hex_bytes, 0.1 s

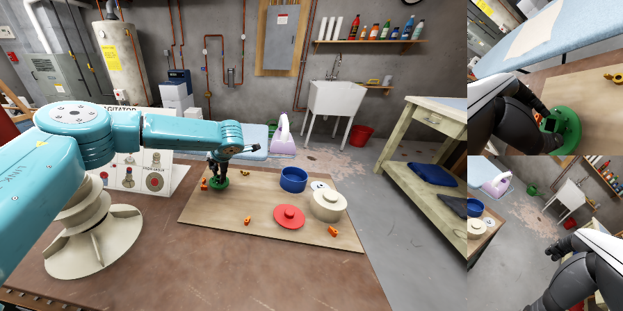R 438 21 68, 0 100 0, 31 0 95, 96, tips 15 -12 123, 21 106 124, 4 106 125. L -52 384 481, 0 100 0, 53 0 -85, 17, tips 15 -24 125, 15 -68 126, 6 -44 66. Base. Head 18 32. Camera 442, 0 53 85, 100 0 0

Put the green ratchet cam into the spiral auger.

800800800800800800000800800800800800800800800800800800800800800800FBC8008008008008008008018007E2800800800800800
